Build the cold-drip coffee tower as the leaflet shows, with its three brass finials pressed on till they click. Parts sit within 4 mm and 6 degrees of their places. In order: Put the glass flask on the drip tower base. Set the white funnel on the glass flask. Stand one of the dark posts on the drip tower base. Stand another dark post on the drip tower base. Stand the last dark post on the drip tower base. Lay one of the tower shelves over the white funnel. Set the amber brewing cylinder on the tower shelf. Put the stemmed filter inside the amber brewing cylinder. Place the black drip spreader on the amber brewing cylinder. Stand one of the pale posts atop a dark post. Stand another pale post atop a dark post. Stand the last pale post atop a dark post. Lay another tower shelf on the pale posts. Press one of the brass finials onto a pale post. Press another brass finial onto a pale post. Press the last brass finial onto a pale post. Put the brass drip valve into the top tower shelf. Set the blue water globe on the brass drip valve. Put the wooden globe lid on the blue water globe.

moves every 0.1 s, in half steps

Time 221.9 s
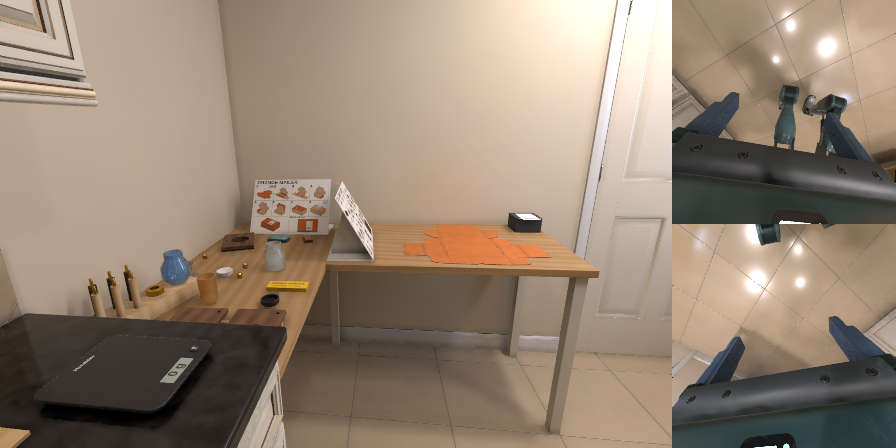C515 R691584386500600500425500434110e762541407 L634593319499600500575500566110e610549249

hold
E490506
E465522
E431544
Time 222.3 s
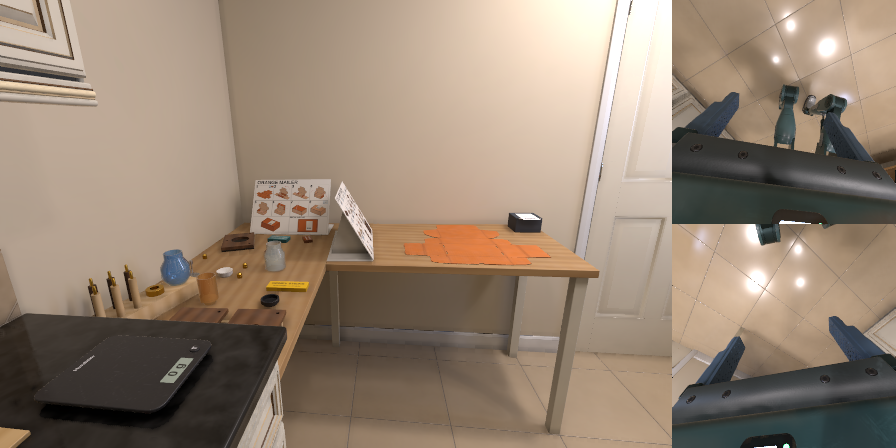C515 R691584386500600500425500434110e762541407 L634593319499600500575500566110e610549249

E400564
E382575
E384573
E406559
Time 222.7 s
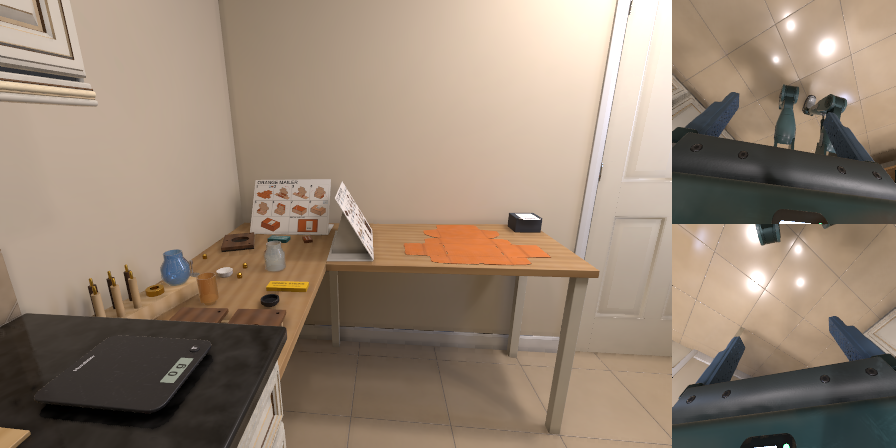C515 R691584386500600500425500434110e762541407 L634593319499600500575500566110e610549249

E442537
hold
hold
hold
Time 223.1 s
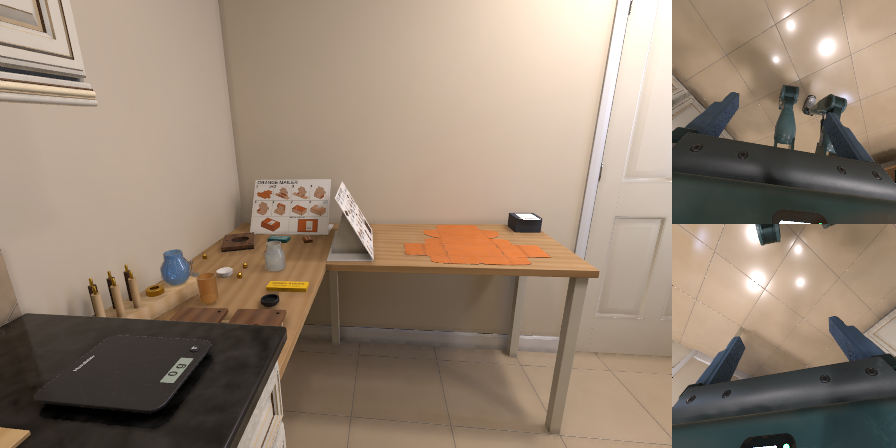C515 R691584386500600500425500434110e762541407 L634593319499600500575500566110e610549249

hold
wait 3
R500494500 L500494500
R500486500e500486500 L500486500e500486500
R500474500e500474500 L500474500e500474500
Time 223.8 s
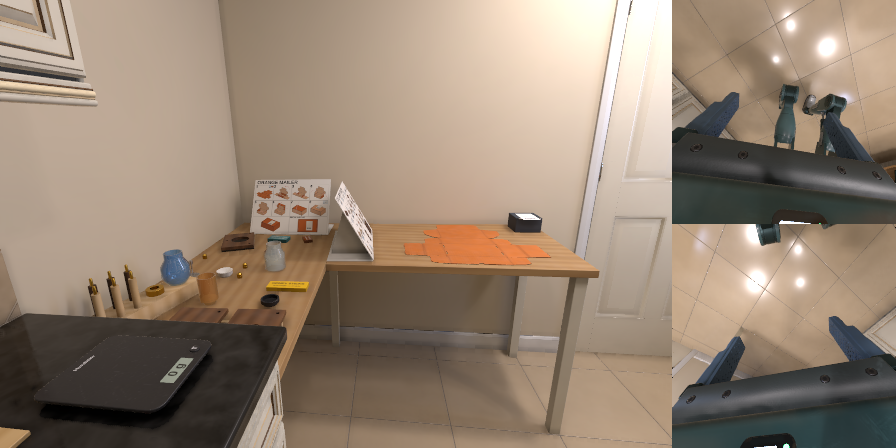C515 R691582386500600500425500434110e762540407 L634591319499600500575500566110e610548249

R500466500e500464500 L500466500e500464500
R500460500e500460500 L500460500e500460500
R500450500e500454500 L500450500e500454500
R500444500e500452498 L500444500e500452500
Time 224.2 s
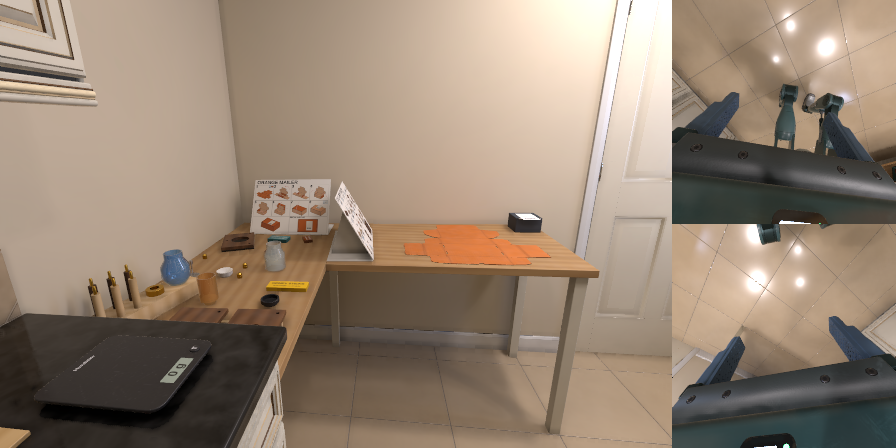C515 R691573386500600500425500434110e762532407 L634581319499600500575500566110e610540249

R500450500e500454498 L500450500e500454500
R500458500e500458500 L500458500e500458500
R500460500e500458500 L500460500e500458500
R500460500e500460500 L500462500e500458500
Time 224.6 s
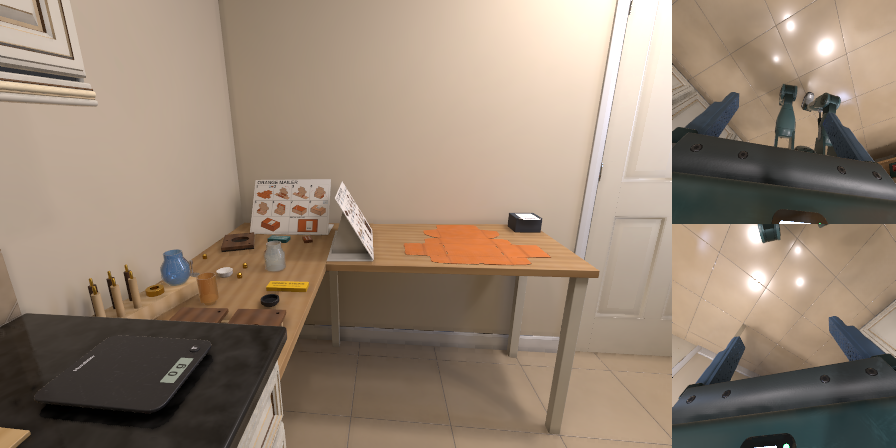C515 R691564386500600500425500434110e762523407 L634572319499600500575500566110e610531249

R500458500e500458500 L500458500e500458500
R500460500e500458500 L500460500e500460500
R500460500e500458500 L500460500e500460500
R500462500e500460500 L500462500e500460500
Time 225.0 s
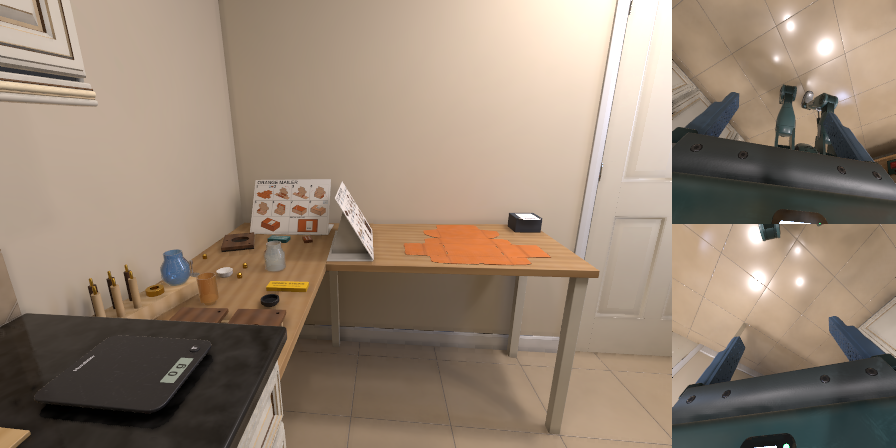C515 R691555386500600500425500434110e762514407 L634563319499600500575500566110e610522249

R500460500e500460500 L500462500e500460500
R500458500e500460500 L500458500e500460500
R500458500e500460500 L500458500e500460500
R500460500e500460500 L500460500e500460500
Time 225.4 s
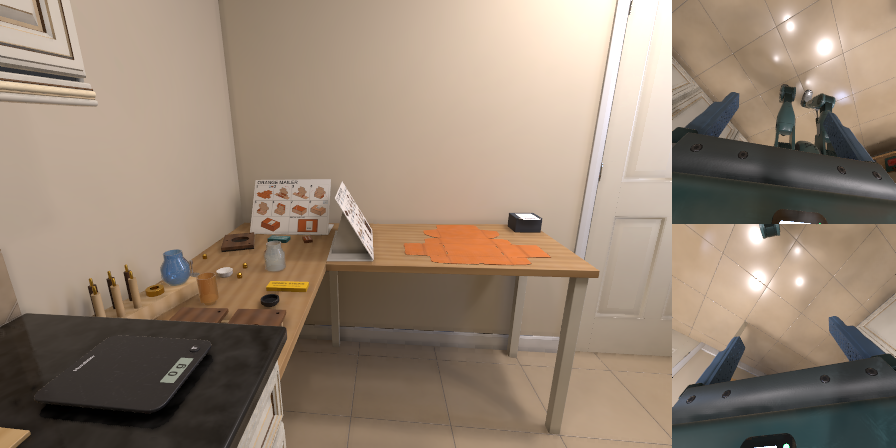C515 R691546386500600500425500434110e762505407 L634555319499600500575500566110e610514249

R500462500e500460500 L500462500e500460500
R500460500e500460500 L500460500e500460500
R500462500e500460500 L500460500e500460500
R500460500e500460500 L500460500e500460500
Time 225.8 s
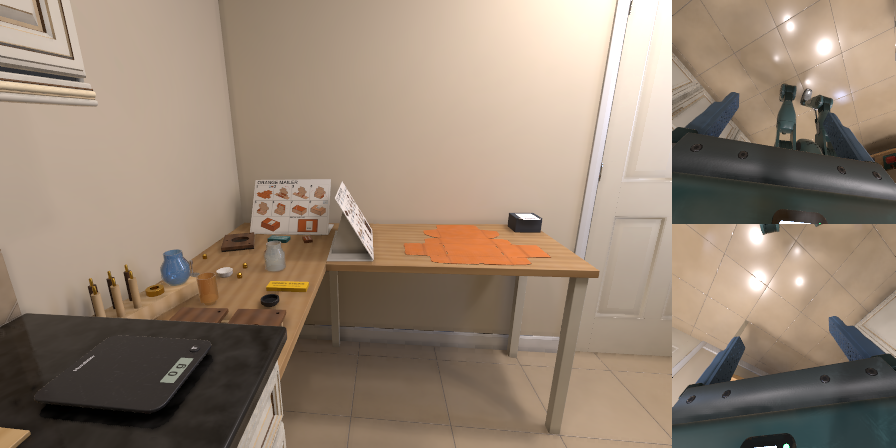C515 R691538386500600500425500434110e762497407 L634546319499600500575500566110e610505249

R500460500e500460500 L500462500e500460500
R500460500e500460500 L500460500e500460500
R500460500e500460500 L500460500e500460500
R500460500e500460500 L500460500e500460500
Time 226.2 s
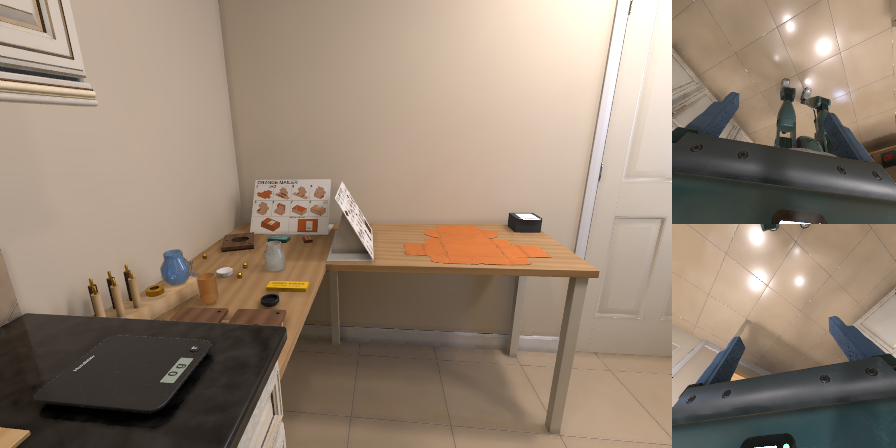C515 R691530386500600500425500434110e762489407 L634538319499600500575500566110e610497249

R500460500e500460500 L500460500e500460500
R500462500e500462502 L500462500e500460500
R500468500e500462502 L500468500e498462500
R500478500e502470502 L500478500e498470500
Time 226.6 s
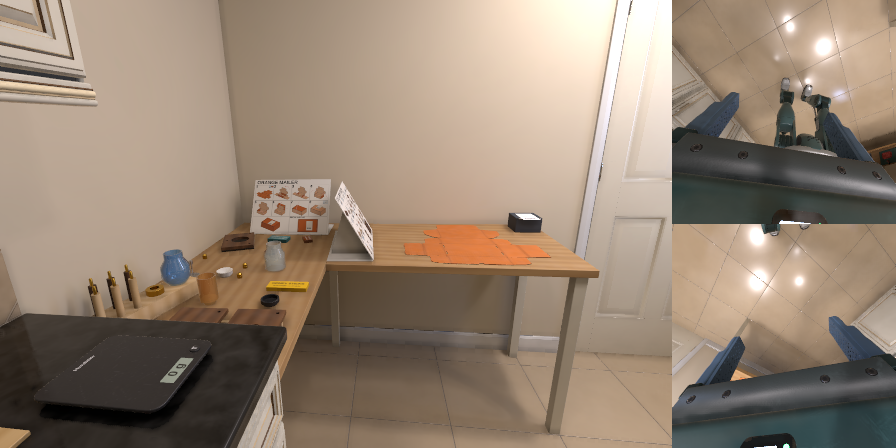C515 R691522386500600500425500434110e762480407 L634531319499600500575500566110e610489249

R500490500e502484502 L500488500e500484500
hold
hold
R500498500
B502499501
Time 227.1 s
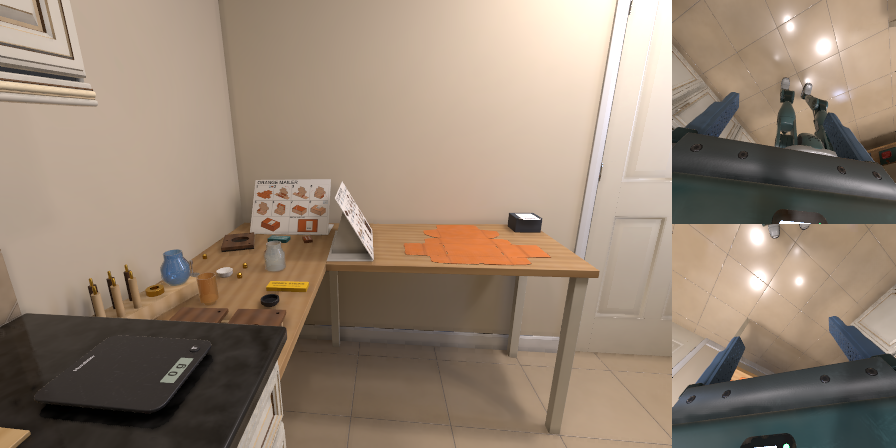C515 R691522386500600500425500434110e762479407 L634530319499600500575500566110e610487249

B505498502
B510497503
B514496505
B518495506
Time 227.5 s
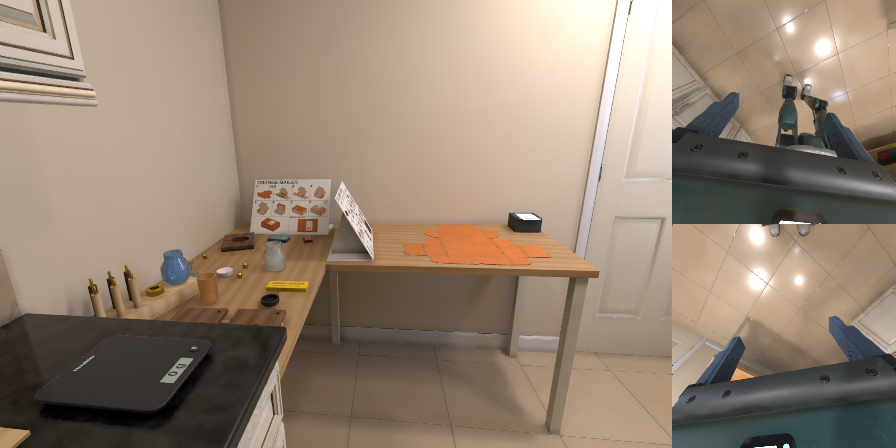C515 R689522389500600500426500433110e760478411 L633530322499600501575500567110e609487251

B522493508
B526492509
B530490510
B534489512
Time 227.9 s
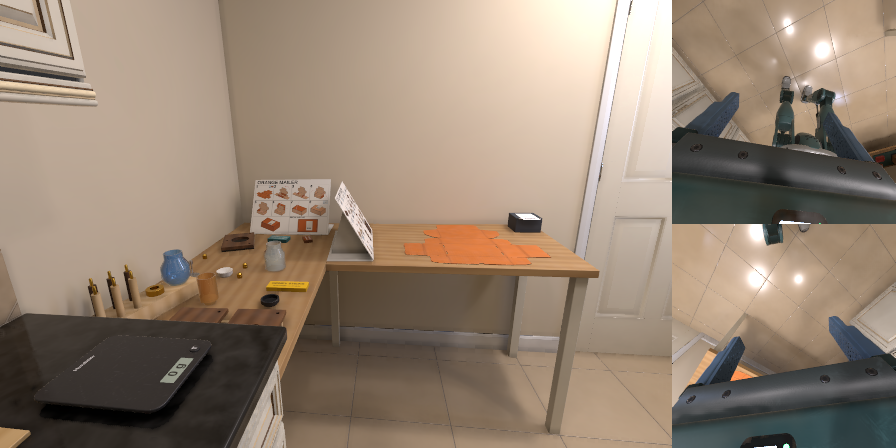C515 R682522397500600500427500431110e752478421 L628530329499600500573500568110e606487258

B537488513
B541488514
B544487515
B547486517
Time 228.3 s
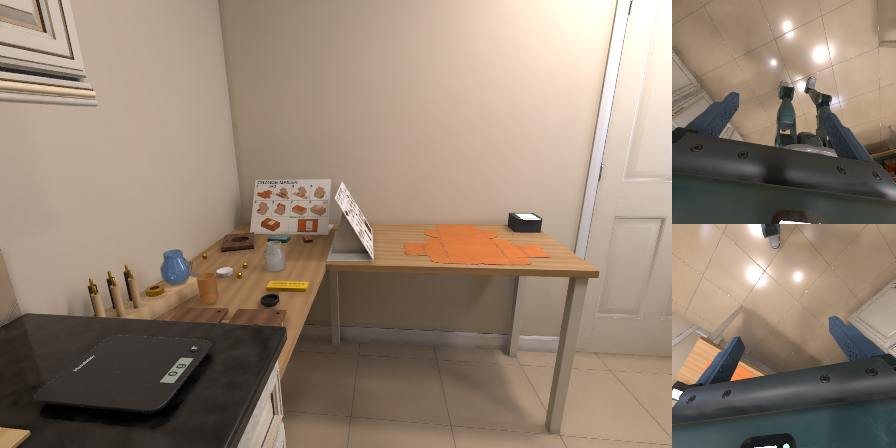C515 R671522411500600500430500428110e740478438 L619530341499600500570500571110e600487269

B550485518
B553484519
B557483520
B560482521
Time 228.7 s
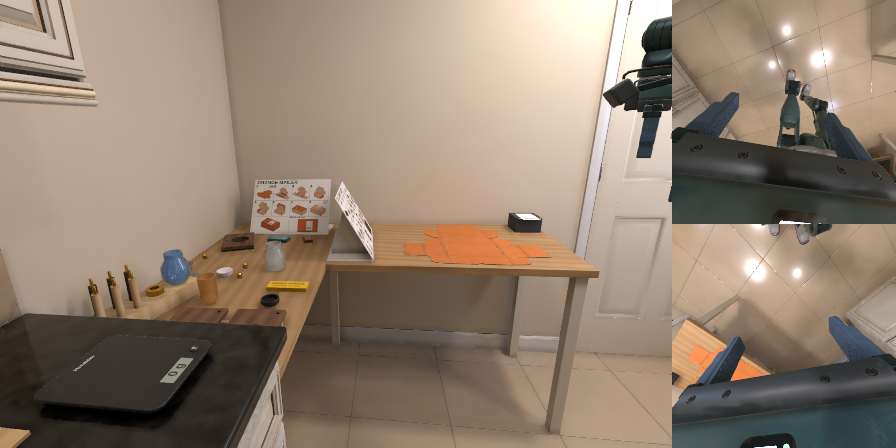C515 R654522428500600500434500425110e722478459 L606530355499600500566500575110e591487282

B562481521
B564481522
B566480523
B568480524
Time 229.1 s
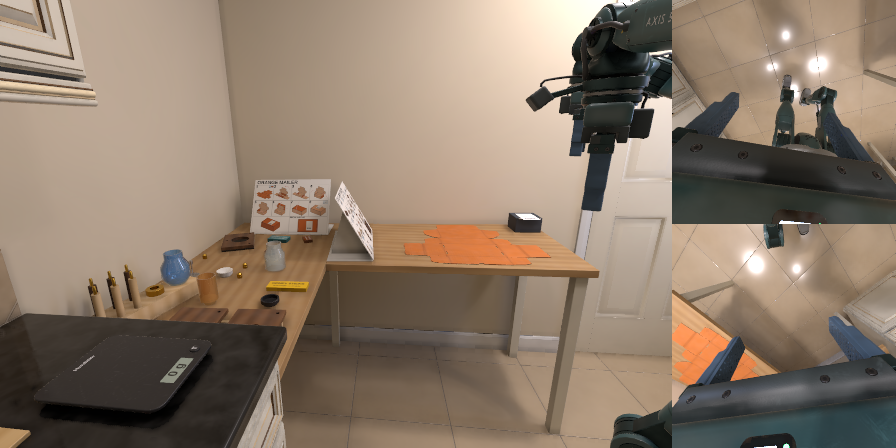C515 R634522448500600500439500421110e699478483 L590530372499600500561500579110e580487298

B570479525
B572479525
B573478525
B574478526
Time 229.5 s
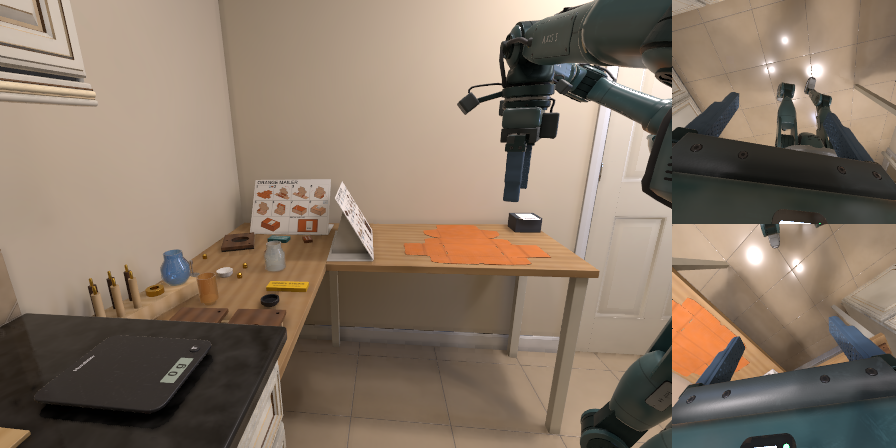C515 R609522468500600500445500416110e672478508 L571530389499600500555500583110e566487315

B574478526
B575478526
B576478526
B576478527
